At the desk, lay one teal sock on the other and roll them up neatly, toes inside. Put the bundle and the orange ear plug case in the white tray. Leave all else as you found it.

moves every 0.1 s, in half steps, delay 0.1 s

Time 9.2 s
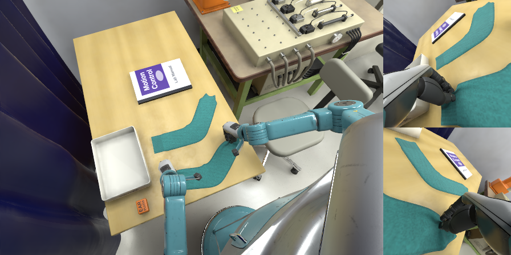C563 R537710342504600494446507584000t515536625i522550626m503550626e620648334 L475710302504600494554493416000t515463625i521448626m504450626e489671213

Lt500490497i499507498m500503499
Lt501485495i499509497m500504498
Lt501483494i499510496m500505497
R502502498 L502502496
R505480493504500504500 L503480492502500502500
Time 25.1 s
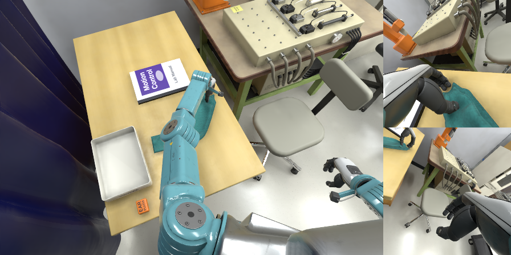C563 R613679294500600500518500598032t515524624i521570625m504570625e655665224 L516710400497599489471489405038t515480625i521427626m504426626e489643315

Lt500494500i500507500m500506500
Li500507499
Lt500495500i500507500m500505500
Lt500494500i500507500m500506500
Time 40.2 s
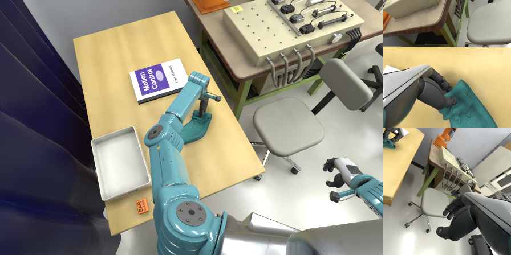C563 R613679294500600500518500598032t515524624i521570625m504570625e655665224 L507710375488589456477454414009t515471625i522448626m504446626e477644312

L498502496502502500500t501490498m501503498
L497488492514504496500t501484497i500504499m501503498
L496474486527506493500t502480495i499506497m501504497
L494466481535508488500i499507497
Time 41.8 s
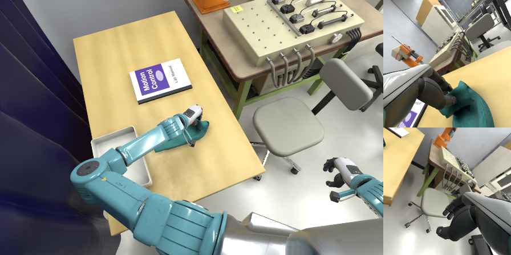C563 R613679294500600500518500598032t515524624i521570625m504570625e655665224 L502699360517595527449532420005t515469625i521449626m504449626e434636279

L478518468526518481500
L476526469524518479500
L477532473522516479500t501485496m500504498
L486524484515510486500t501489497i500504498m500500498
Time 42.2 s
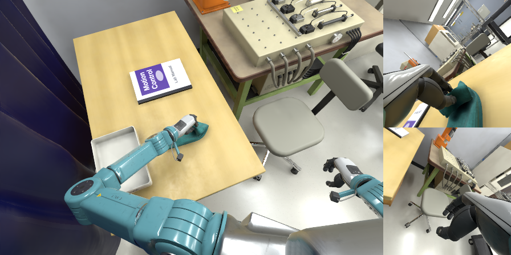C563 R613679294500600500518500598032t515524624i521570625m504570625e655665224 L498701354534585540445553435005t515469625i521449626m504449626e432641267

L495510495t500497499i500492501m500492500
Lt500502500i500488500m500489500
Lt500504500i500486500m500488500
Li500490499
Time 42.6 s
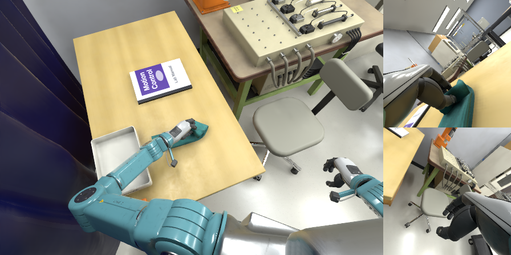C563 R613679294500600500518500598032t515524624i521570625m504570625e655665224 L496704351541580544445560441011t516468625i521442626m504442626e433644264

Li500497499m500496500
Lm500499500
L498496498500500502500t500502500i499500500m500499500
L489472491493500509500t500507500i500494500m500493500
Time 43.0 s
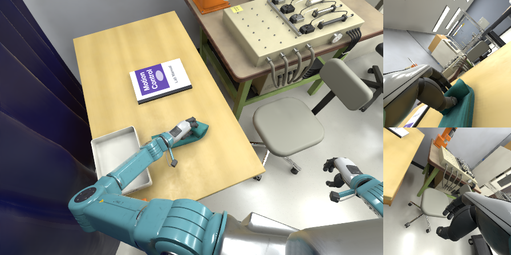C563 R613679294500600500518500598032t515524624i521570625m504570625e655665224 L497704352541580544445560441022t515471625i521434625m504434625e433644264

L484450486484500516500t500508500i500493500
L495448491476502521500m500494500
L508462501475502523500
L513476509478500521500
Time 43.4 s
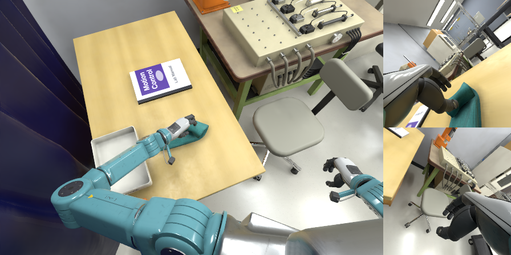C563 R613679294500600500518500598032t515524624i521570625m504570625e655665224 L494697349533588535440548436036t515479625i521428625m504428625e428630268

L509486509484500516500
L505490509487498512500
L503490510487498512500
L503492512484498516500
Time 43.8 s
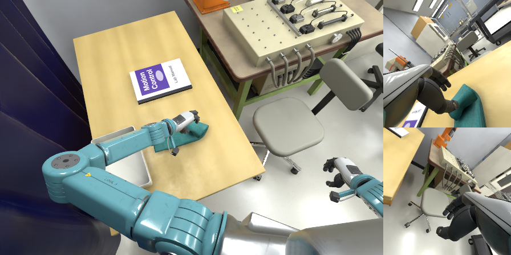C563 R613679294500600500518500598032t515524624i521570625m504570625e655665224 L496693351521595523435532431037t515479625i521427625m504427625e428617279

L508494513478500523500e512522517
L517496510473500523500e516548514
L518498512471498524500e525560521
L516498516473492523500
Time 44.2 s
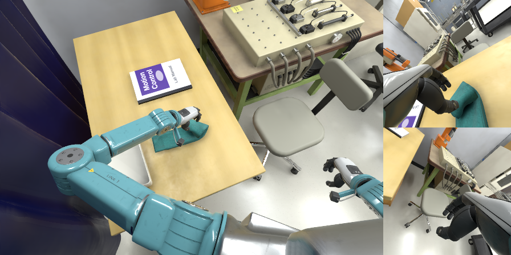C563 R613679294500600500518500598032t515524624i521570625m504570625e655665224 L497692352507599509433511427037t515480625i521427625m504427625e431620283

L514500518473488523500
L512502519475484523500
L512504521474482521500
L512504521474480521500
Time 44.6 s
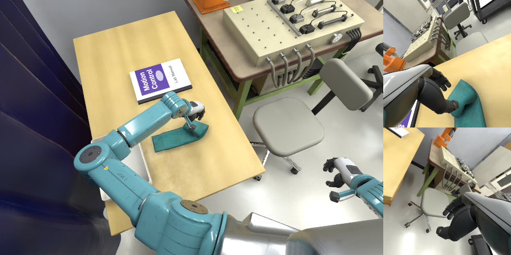C563 R613679294500600500518500598032t515524624i521570625m504570625e655665224 L499692355492599488439486422037t515480625i521427625m504427625e439632290

L512506521474480519500
L510508521474478517500
L510508521476476515500
L508506517481482510500
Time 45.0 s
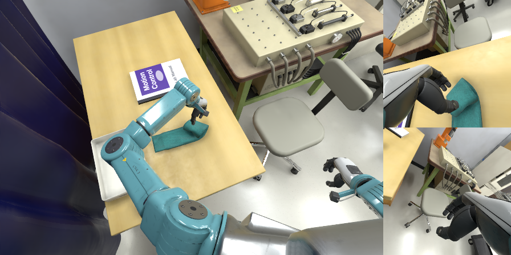C563 R613679294500600500518500598032t515524624i521570625m504570625e655665224 L501693359482593467454463419037t515480625i521427625m504427625e452639300

hold
hold
hold
L500500500
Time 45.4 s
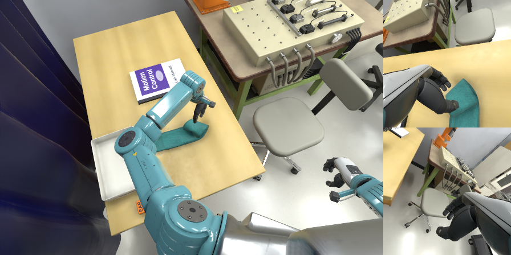C563 R613679294500600500518500598032t515524624i521570625m504570625e655665224 L502694361481589458463454419037t515480625i521427625m504427625e458640305

L502506500
L502526502500498500500
L502548504500494500500
L503558506500494500500
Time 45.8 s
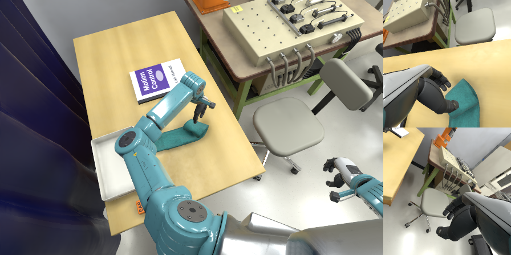C563 R613679294500600500518500598032t515524624i521570625m504570625e655665224 L503696361481589458463454419037t515480625i521427625m504427625e458641305

L503556506500496500500
L500540502
L500524500502498500500t500495500i500503500m500504500
L500510500t500493500i500505500m500505500
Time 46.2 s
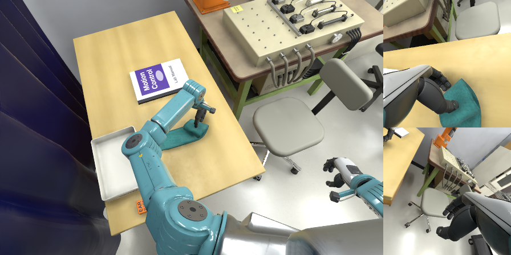C563 R613679294500600500518500598032t515524624i521570625m504570625e655665224 L503707362483589457466454418038t515480625i521427625m504427625e461645304

L500506498m500505500
Lt500494500i500505500m500505500
L498504496t500495500i500504500m500505500
Lt500495500i500504500m500505500
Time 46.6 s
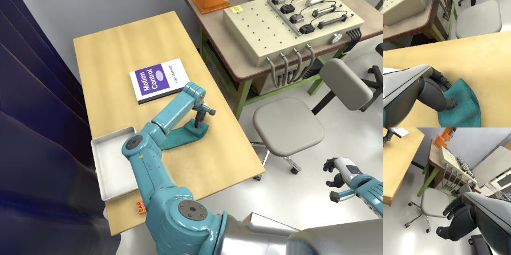C563 R613679294500600500518500598032t515524624i521570625m504570625e655665224 L503708361483589458466455418026t515473625i521433625m504432626e461645304

L498504496t500495500i500505500m500506500
Lt500494500m500506500
L500504498t500494499i500505500m500506499
L500504498t500493499i500505500m500506499
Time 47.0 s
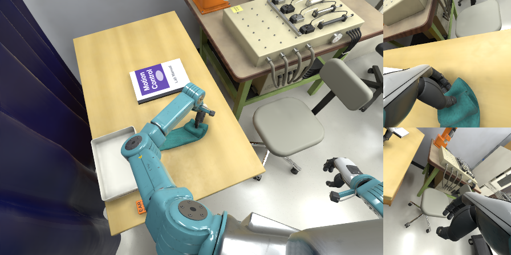C563 R613679294500600500518500598032t515524624i521570625m504570625e655665224 L503709361483589458466455418015t515469625i521438625m504439626e461645303

L500506496t500493499i500505500m500506500
L498504496i500505500
L498504496t500499500i500506500m500505500
L498506496t500499499i500506499m500507499
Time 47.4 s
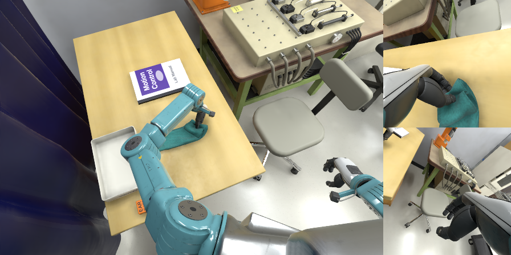C563 R613679294500600500518500598032t515524624i521570625m504570625e655665224 L502709360483589458466455418006t515465625i521443626m504444626e460645303

Li500507499m500507499
L498506496i500507499m500507499
L498502496502502500500
L495488493513508494500t500493499i500503499m501503499
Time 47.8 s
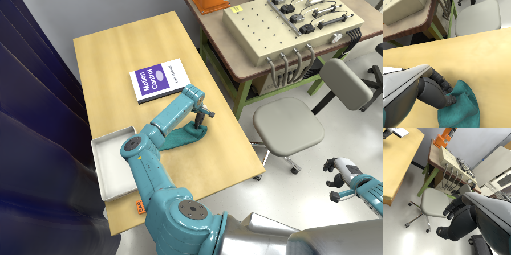C563 R613679294500600500518500598032t515524624i521570625m504570625e655665224 L502710360483589458466455418005t515469625i521448626m503449627e460646302

L493474491525514489500t501488497i499504498m501504497
L489468489529516487500t501484496i499507497m501505497
L489468489528518485500t501484496i499508497
L488472487526520483500
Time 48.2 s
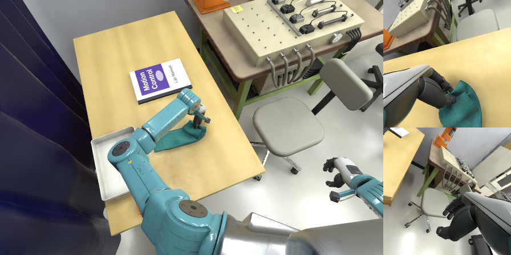C563 R613679294500600500518500598032t515524624i521570625m504570625e655665224 L501706359486595472457469415002t515467625i521448626m504450626e451643297

L488474485524522483500
L484476484524522483500i498510497m500507497
L482478482522524483500
L480482480520524482500
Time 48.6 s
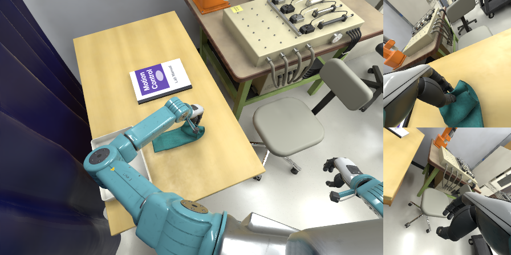C563 R613679294500600500518500598032t515524624i521570625m504570625e655665224 L499700357494600493442491419002t516465625i522448626m504450627e439635289

L480484480518524480500t501485495i499511496
L478488480518526480500
L476492483516524482500
L475496489514520482500
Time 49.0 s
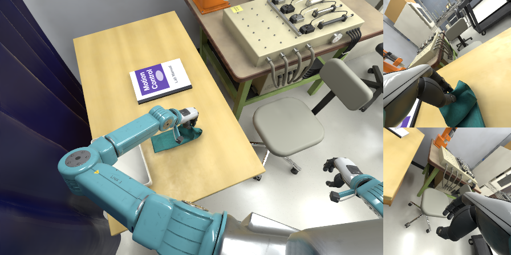C563 R613679294500600500518500598032t515524624i521570625m504570625e655665224 L495697353508599507428510431001t516466625i521448626m503450627e431623283

L479500494512518484500
L479504494512518484500e493520477
L477504493512522482500e496548464
L471504491514526480500e501566458
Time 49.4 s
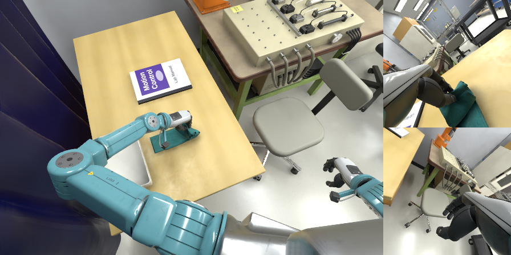C563 R613680294500600500518500598032t515524624i521570625m504570625e655665224 L491697351520597514421525443001t516466625i521448626m503450627e429621279

L469506492514528478500e510574463
L469510492513526476500e521578471
L469514492511526477500e531578486
L469520492509526477500
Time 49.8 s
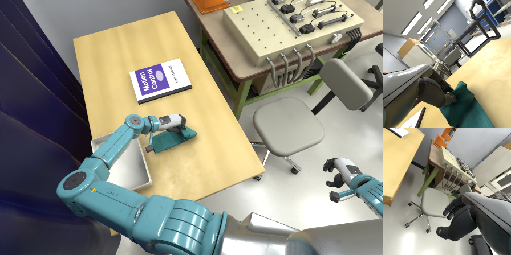C563 R613680294500600500518500598032t515524624i521570625m504570625e655665224 L486697350536592517418540460001t516466625i521448626m503450627e431636272

L467528496507526475500
L473530497505524477500t500486496
L486520498502516486500t500491497i500504498m501501498
Lt499500499i501492501m501490500
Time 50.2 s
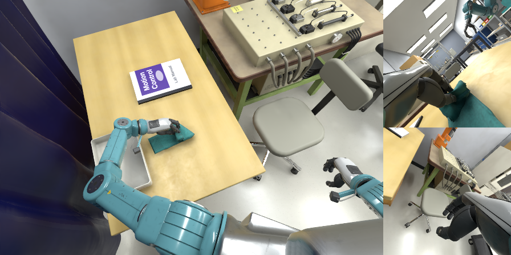C563 R613679294500600500518500598032t515524624i521570625m504570625e655665224 L479702348557581515422559480001t516465625i521448626m503450627e440649276

Lt499505499i500488499m501485500
Lt499507500i500488499m501485500
Lm500492499
Lt500503500i500497500m500498499
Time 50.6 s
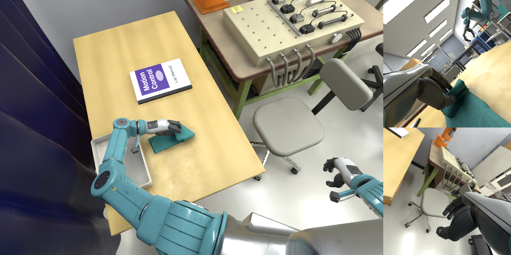C563 R613679294500600500518500598032t515524624i521570625m504570625e655665224 L479703348559580514422560482016t515469624i521438626m504437626e442650279

hold
L496494500500500504500t500502500i500499500m500499500
L481472496497500512500t500508500i500493500m500493500
L467452494494500521500t500512500i500488500m500488500
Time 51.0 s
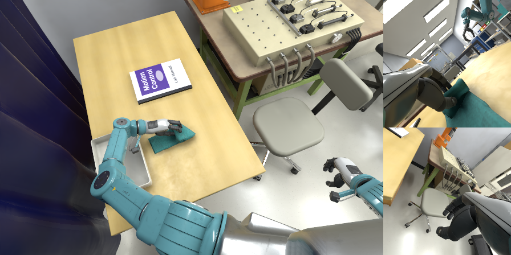C563 R613679294500600500518500598032t515524624i521570625m504570625e655665224 L478703348558580513422559482022t515472624i521435626m504435626e442649278

L467450494493500529500
L473462495494500531500
L475476493494500533500
L471488489492500533500
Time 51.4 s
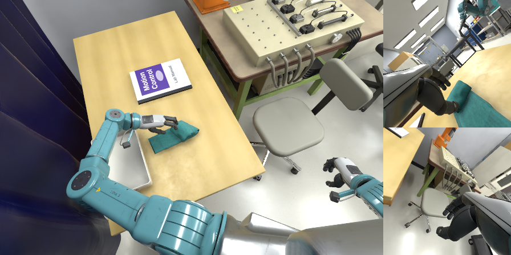C563 R613679294500600500518500598032t515524624i521570625m504570625e655665224 L471694346541590510412543480045t515483624i521423626m504423626e432636275

L466498484492496531500
L459508477492492531500e480452484
L454522467492490531500
L456526467493488527500
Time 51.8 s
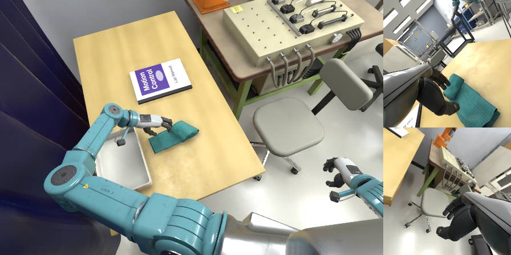C563 R613680294500600500518500598032t515524624i521570625m504570625e655665224 L464694343519598505405520475046t515484624i521423626m504423626e427624273

L471518479496492515500
hold
L498502500500500502500
hold
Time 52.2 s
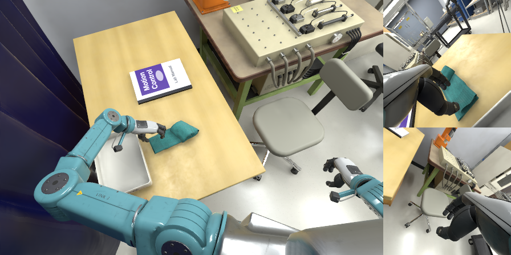C563 R613679294500600500518500598032t515524624i521570625m504570625e655665224 L457697338507600502405507469046t515484624i521423626m504423626e426622269

L500500498
hold
hold
L500514500500496500500
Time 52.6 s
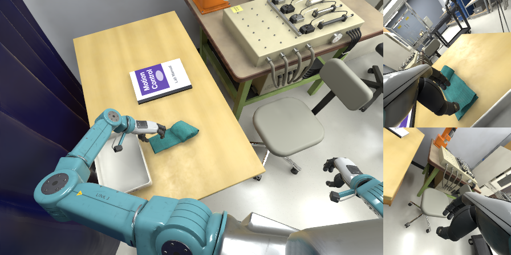C563 R613679294500600500518500598032t515524624i521570625m504570625e655665224 L457697338506600502405506469046t515484624i521423626m504423626e426622269

L500536500500488500500
L498550498500484500500e502508504
L498554498500484500500e505514505
L500546500500488500500
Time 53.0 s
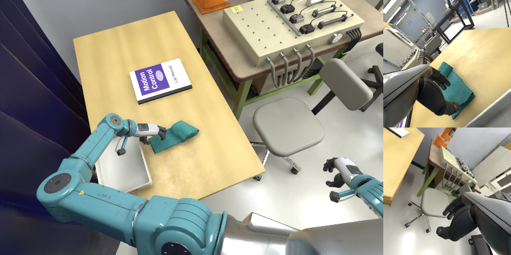C563 R613679294500600500518500598032t515524624i521570625m504570625e655665224 L457704338506600503407506463046t515484624i521423626m504423626e426623269

L502530500
L500516500500498500500
hold
hold
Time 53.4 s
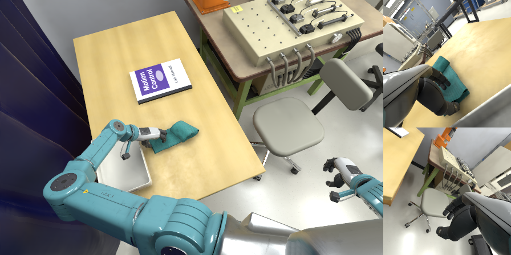C563 R613679294500600500518500598032t515524624i521570625m504570625e655665224 L457710338506600503410507458046t515484624i521423626m504423626e427627270

Lt500499500i500501500m500501500
Lt500495500i500505500m500505500
hold
Li500505500m500505500
Lt500495500i500506500m500505500
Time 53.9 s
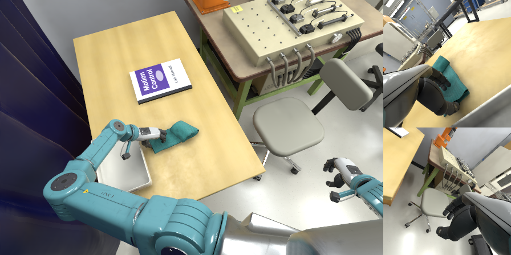C563 R613679294500600500518500598032t515524624i521570625m504570625e655665224 L457710338506600503410506458041t515483624i521426626m504426626e427627270

Lm500505500
Lt500495500i500506500m500505500
Lt500495500i500506500m500505500
Lt500495500i500506500m500505500
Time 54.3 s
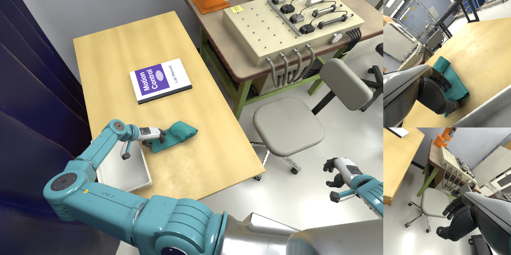C563 R613679294500600500518500598032t515524624i521570625m504570625e655665224 L457710338506600503410506458034t516480625i521431626m504431626e427627270

Lt500495500i500506500m500505500
Lt500494500i500507500m500505500
Lt500494500i500507500m500505500
Lt500494500i500508500m500505500
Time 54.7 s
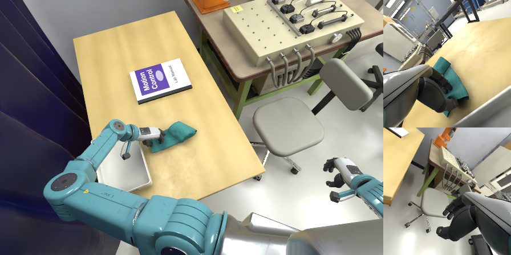C563 R613679294500600500518500598032t515524624i521570625m504570625e655665224 L457710338506600503410507458023t516475625i521438626m504437626e427627270

Lt499494500i500508499m500505500
Lt499494500i500509499m500506500
Lt500494500i500509499m500506500
Lt500493500i500503499m500506500
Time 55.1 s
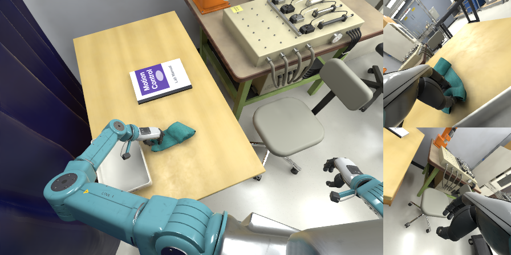C563 R613679294500600500518500598032t515524624i521570625m504570625e655665224 L457710338506600503410507458010t515469625i521444627m504443626e427627269

Lt500492499m500506499
Lt500494498i500505498m500502499
Lt500489497i499509497m500504498
Lt501485496i499511496m500505498
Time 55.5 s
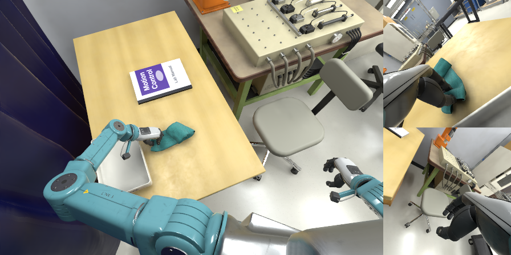C563 R613679294500600500518500598032t515524624i521570625m504570625e655665224 L457710338506600503410507458006t515468626i521448626m504446626e427627269

Lt501483495i499511496
Lt501483495
Le503514490
L498506496e506536479
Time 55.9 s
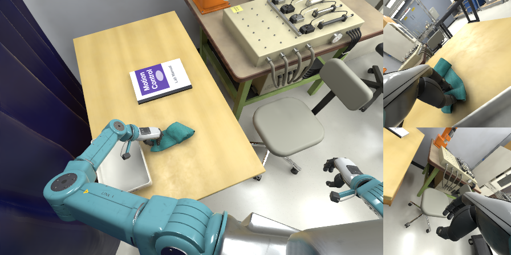C563 R613679294500600500518500598032t515524624i521570625m504570625e655665224 L457710338506600503410507458004t515468625i523450626m504447626e427627269

L498506496500500500500e511552473
Le517560470
Le521560475
Le526560479
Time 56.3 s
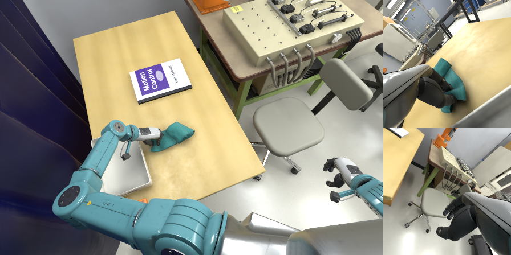C563 R613679294500600500518500598032t515524624i521570625m504570625e655665224 L457710338506600504410507458004t515467625i523450626m504447626e429636265

L500496498496500504500e517538488
L504476502493500511500e500500498
L513462507494500515500e487472510
L521456510494500515500
